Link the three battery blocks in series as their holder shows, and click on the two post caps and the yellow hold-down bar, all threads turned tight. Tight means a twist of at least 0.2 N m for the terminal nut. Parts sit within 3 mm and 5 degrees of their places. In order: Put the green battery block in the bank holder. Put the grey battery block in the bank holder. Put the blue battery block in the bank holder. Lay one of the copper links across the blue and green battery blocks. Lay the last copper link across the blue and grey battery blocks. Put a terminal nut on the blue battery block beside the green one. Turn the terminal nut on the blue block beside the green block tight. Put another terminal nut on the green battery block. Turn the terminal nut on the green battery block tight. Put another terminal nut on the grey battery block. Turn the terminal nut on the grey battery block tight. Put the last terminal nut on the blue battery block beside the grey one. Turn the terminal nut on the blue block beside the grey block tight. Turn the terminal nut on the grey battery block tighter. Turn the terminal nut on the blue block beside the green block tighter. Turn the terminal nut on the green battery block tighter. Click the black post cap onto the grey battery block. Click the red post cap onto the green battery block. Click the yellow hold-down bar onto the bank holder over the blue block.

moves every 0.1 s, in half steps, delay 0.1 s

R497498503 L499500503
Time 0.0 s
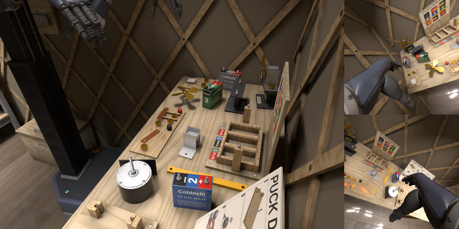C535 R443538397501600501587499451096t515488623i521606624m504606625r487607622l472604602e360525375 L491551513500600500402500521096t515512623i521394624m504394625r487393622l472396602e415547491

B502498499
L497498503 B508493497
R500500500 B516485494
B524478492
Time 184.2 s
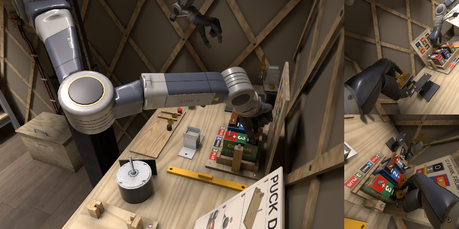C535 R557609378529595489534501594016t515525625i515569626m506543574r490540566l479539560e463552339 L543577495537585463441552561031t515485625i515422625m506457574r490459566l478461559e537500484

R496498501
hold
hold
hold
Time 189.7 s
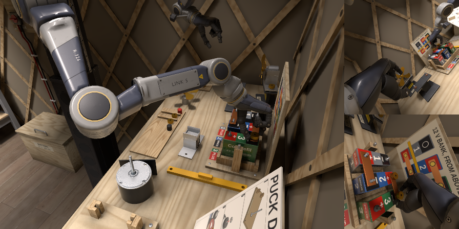C535 R557610379515595472590499544016t515525624i515569625m507544572r490541564l478540558e458559342 L543577495537585463441552561031t515485625i515422625m506457574r490459566l478461559e537500484

R495498493501428504500
R496498495501432502500r500499501l500500501
R498498494500434500500
R499498496502434499500
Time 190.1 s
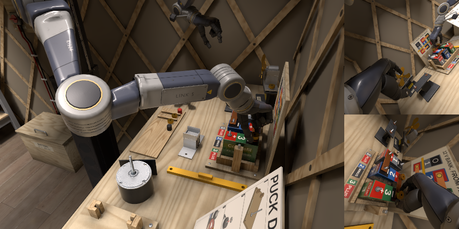C535 R556610379525595482554502584016t515525624i515568625m507544574r490540566l478539559e460553338 L543577495537585463441552561031t515485625i515422625m506457574r490459566l478461559e537500484

R497496499502442499500
R497496503502468499500
hold
hold
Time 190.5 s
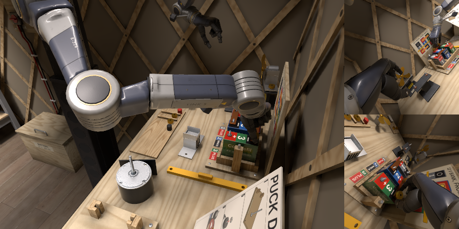C535 R557609379530595492524500597015t515525624i515568625m507544574r490540566l478539559e463552340 L543577495537585463441552561031t515485625i515422625m506457574r490459566l478461559e537500484

R497498499
Rt500504500i500496500
hold
R497500499i500495500
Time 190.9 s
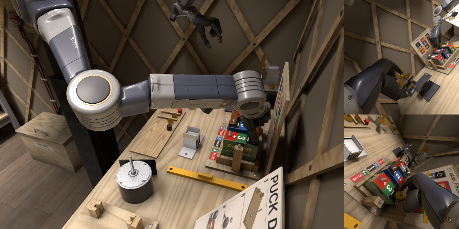C535 R556609379530595492525500597013t515527624i515567625m507544574r490540566l478539559e463552340 L543577495537585463441552561031t515485625i515422625m506457574r490459566l478461559e537500484

R497500499500502500500t500499500i500495500
R497498499500508500500t500503499i500496499e501494496
R498498501500514500500t501508498i502492497m500500498r500501498l501500498
R497500499498526501500t501513497i502488496m500500497r500500497
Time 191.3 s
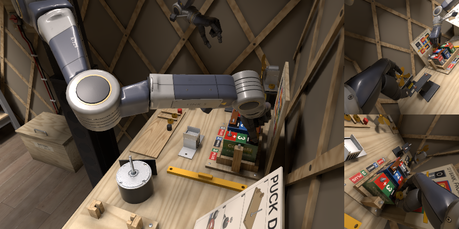C535 R557609379529595491528500596011t515528624i515565626m507544574r490540566l478539559e463552339 L543577495537585463441552561031t515485625i515422625m506457574r490459566l478461559e537500484

R498500501498548501500m500500497r500500497l501500497
R497500503500564500500m500500497r500500497e477514495
R497500503501570497500m500500497r500500497l501500498e476542517
R499500503499574498500m500500497r500500497l500500498e486552532
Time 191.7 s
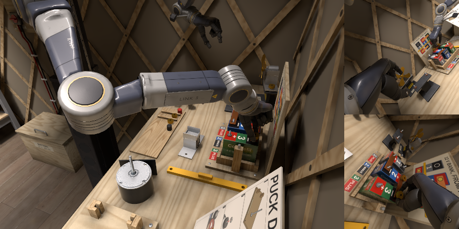C535 R556609379524595480562501578009t514530624i515564625m507544570r490540562l479540556e458556339 L543577495537585463441552561031t515485625i515422625m506457574r490459566l478461559e538500484

R503498501500578500500t504510498m500500497r500500497l500500498
R503498501504586501500
R501498497513594502500m500500497r500501497l500501498
R502498493530598502500e523526547
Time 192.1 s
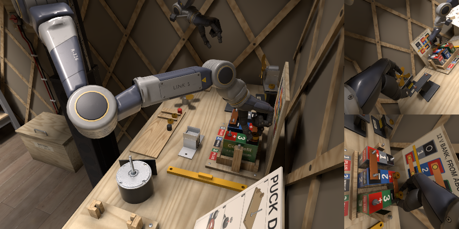C535 R557609379508596473596500528009t515530624i515564625m507544566r490540559l479540554e460565349 L543577495537585463441552561031t515485625i515422625m506457574r490459566l478461559e537500484

R499498492542600498500t502510497m500500497l500501498
R497498492534602495500
R496500495523604492500m500501498r500501499l500501499e529510547
R495500498515602488500
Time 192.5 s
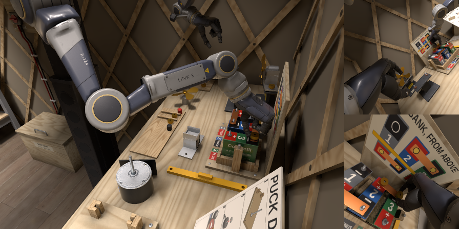C535 R557609379498600497588500453009t515530624i515564625m507544563r490541557l478541552e464569359 L543577495537585463441552561031t515485625i515422625m506457574r490459566l478461559e537500484

R493498498513602483500
R491500499514602474500r499502499e530500549
R490500501512602468500e529496547
R491500503506602468500e538490555
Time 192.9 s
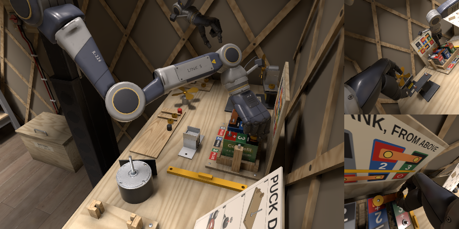C535 R557609378516599504529499404010t515530624i515564625m507545562r490543556l478542551e471570370 L543577495537585463441552561031t515485625i515422625m506457574r490459566l478461559e538500484

R493500505502596474500e549478561
R497498503499582485500
R497498503499562496500
R496498501500534500500
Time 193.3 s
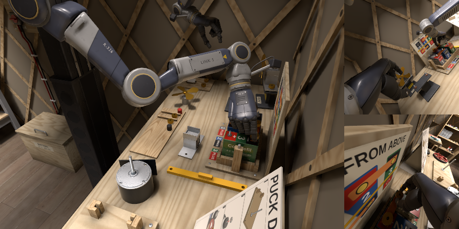C535 R556609379529595488463499407010t515529624i515564625m507545562r490543556l478542551e481563382 L543577495537585463441552561031t515485625i515422625m506457574r490459566l478461559e537500484

hold
hold
hold
R497498499499498498500t501507498i501493498
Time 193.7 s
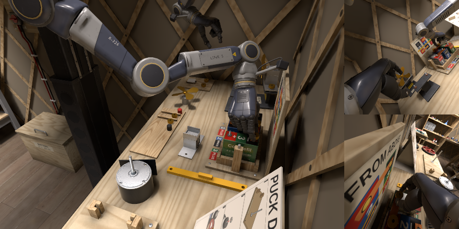C535 R556609379527595486455499411010t515529624i515564625m507545562r490543556l478542551e482562384 L543577495537585463441552561031t515485625i515422625m506457574r490459566l478461559e537500484

R497498499500490500500t500502500i500499500
R497498497500466500500t500499500i500501500
R496498495501440502500t500498500i500502500
R498498494500420513500t500498500
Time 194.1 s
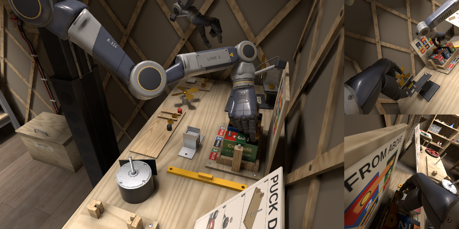C535 R556609379529595491472499404012t516528624i515566625m507545562r490543556l478542551e476568378 L543577495536585463441552561031t515485625i515422625m506457574r490459566l478461559e538500484

R501498496498410524500e461516442
R503498497489406529500m500500501r500499501l500500501
R504498501480404528500i500501500m500499502
R501500502477404520500m500499503r500499502l500500501e466502450
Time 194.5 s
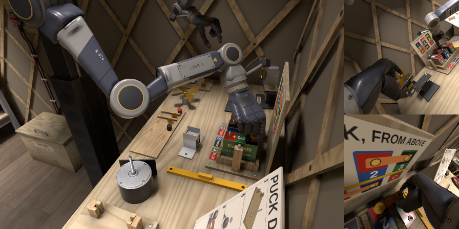C535 R557609378513599501540496408014t515527624i515566625m507545563r490543556l478542552e468570366 L543577495537585463441552561031t515485625i515422625m506457574r490459566l478461559e537500484

R498500501481404513500t500499500m500499505r500498503l501498503
R496498501486404507500i500501500m500500506r500499506l501499502e454500446
R496498501484406508500m499500506r500499505l501498503
R496498501471406508500m499500505r500500504l501499503
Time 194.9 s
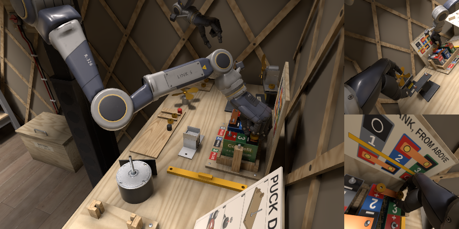C535 R557609379505600493591492460015t515526624i515568625m507544569r490541561l478540554e459570355 L543577495537585463441552561031t515485625i515422625m506457574r490459566l478461559e538500484

R498498505461406509500m500500502l501499503e496466451
R498500505465406508500m500500502r500500502
R496500501475406508500m500500502r500500502l500500502
R495500498487416505500e502446451
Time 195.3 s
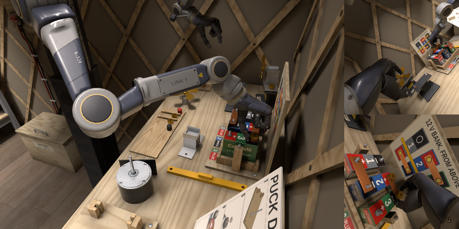C535 R557609379511596473595498532015t515526624i515568625m506543573r490540565l479539558e458561344 L543577495537585463441552561031t515485625i515422625m506457574r490459566l478461559e537500484

R494498494496426501500l500500502
R494498494501430502500
R496498495501432502500
R499498496501432502500
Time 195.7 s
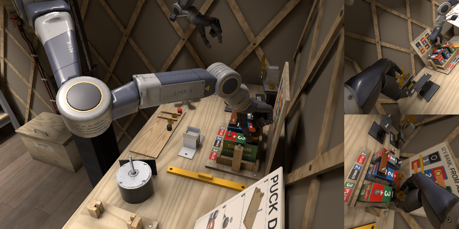C535 R556610379524595479563502578015t515526624i515569625m506543574r490540566l478539560e459553338 L542577495537585463441552561031t515485625i515422625m506457574r490459566l478461559e537500484

R497498499502432499500
R497498499502434499500
R497498499502448499500
R498496501502474499500
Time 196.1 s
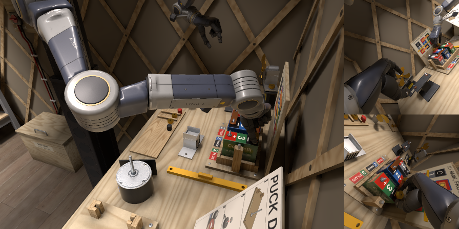C535 R557609378530595494518501598015t515526624i515569625m506543574r490540566l478539560e465552341 L543577495537585463441552561031t515485625i515422625m506457574r490459566l478461559e537500484

R496498501500492500500
hold
hold
Rt500504500i500496500
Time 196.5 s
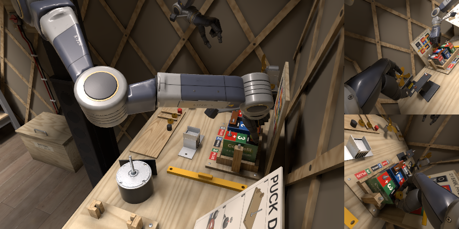C535 R556609379531595496511500599015t515526624i515569625m506543574r490540566l478539560e466551342 L543577495537585463441552561031t515485625i515422625m506457574r490459566l478461559e537500484

R498500501500502500500
R498500501500504500500i500495500
R498498501500506500500t500499500i500495500
R496498501500510500500t500502499i500498499
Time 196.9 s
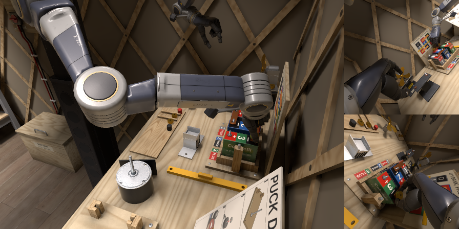C535 R557609379530595496513500599011t515528624i515565626m506543574r490540566l478539560e466552342 L543577495537585463441552561031t515485625i515422625m506457574r490459566l478461559e537500484

R496500501500520500500t500508498i501493498m500500499r500500499l501500498
R498500501498544501500t501513497i502489497m500500497r500500497e475502483
R498500501497566499500t501511497i501491497l501500497
R499500503499574498500t501506499i500495499m500500497r500500497e470524498
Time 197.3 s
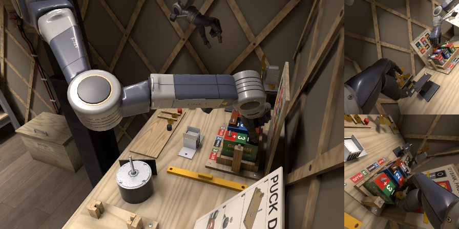C535 R556609379528595487537502593009t515529624i516564625m506543572r490540564l479539558e461552338 L543577495537585463441552561031t515485625i515422625m506457574r490459566l478461559e537500484

R499498504502574499500t501504499m500500497r500500497l501500497e476548521
R501498504502574499500m500500497
R503498501499578498500m500500497r500500497l500500498
R502498499499580498500m500500497r500501498l500501499
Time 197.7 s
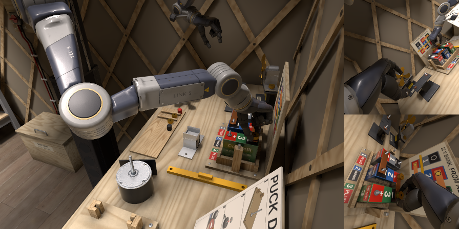C535 R556609379517595475581501558010t515529624i515565626m506543568r490540561l479539555e457561344 L543577495537585463441552561031t515485625i515422625m506457574r490459566l478461559e537500484

R503498497511588501500m500501498l500501499
R504496492531598504500l500501499
R501496489540602499500r500501499
R497498491535604492500e515518543
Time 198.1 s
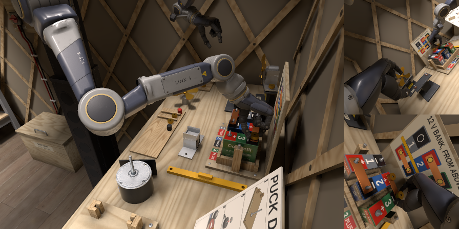C535 R557609379499599484600500493010t515529624i515565626m506544566r490541559l479540553e461569355 L543577495537585463441552561031t515485625i515422625m506457574r490459566l478461559e537500484

R495498493526604489500e526508544
R495500498516604490500t502506499i501492498m500500499e540500550
R494500500514604485500t502507498i501491497m500500498r500501498l500501499
R492498501514604474500t502508498i501490497
